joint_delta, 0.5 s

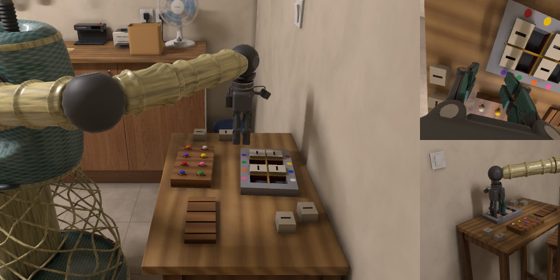R joints 103 15 84 90 102 87 -123, 737 132 77, 1 0 -100, 30 -95 0, 55. Torso joints 505. Camera 1008 -863 571, -32 84 -45, 94 35 0

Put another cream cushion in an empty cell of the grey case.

R498420511525502486589500
